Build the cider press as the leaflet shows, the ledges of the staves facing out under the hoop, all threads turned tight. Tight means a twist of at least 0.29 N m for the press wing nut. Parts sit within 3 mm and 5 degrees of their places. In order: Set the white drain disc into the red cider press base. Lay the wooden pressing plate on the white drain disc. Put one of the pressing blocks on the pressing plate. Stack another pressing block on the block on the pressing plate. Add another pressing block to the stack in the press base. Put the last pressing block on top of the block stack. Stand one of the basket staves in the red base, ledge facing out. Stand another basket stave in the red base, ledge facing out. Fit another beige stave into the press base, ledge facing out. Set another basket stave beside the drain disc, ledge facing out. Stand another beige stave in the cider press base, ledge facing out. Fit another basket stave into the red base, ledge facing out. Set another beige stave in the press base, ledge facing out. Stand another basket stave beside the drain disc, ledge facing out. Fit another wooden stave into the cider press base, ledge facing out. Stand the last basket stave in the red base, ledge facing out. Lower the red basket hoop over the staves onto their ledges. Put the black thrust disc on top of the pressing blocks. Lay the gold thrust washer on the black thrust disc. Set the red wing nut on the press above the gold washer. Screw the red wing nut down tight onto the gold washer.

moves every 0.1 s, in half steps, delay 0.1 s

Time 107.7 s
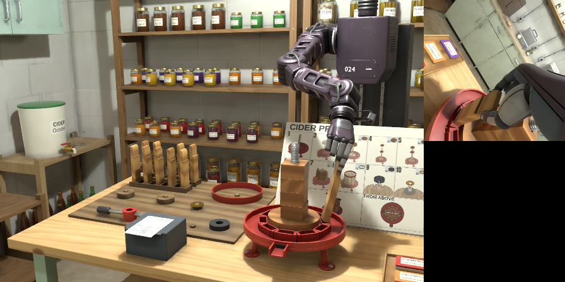C512 R575573518477597490486487402018t512518604i512560605m505538553r491536547l482535543e561520607

R481500492504500486500
R483500494504502486500
R488502497504502491500
hold
hold
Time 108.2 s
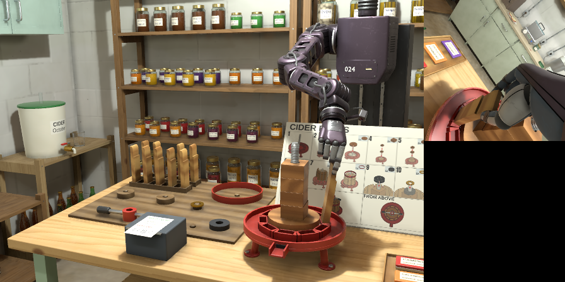C512 R571574517487599495485493401018t511518604i512560605m505538553r491536547l482535543e562519606

hold
R492502497503500492500
R483508494505498484500
R477512492506498480500t507537484i506464484
R478510493506498483500
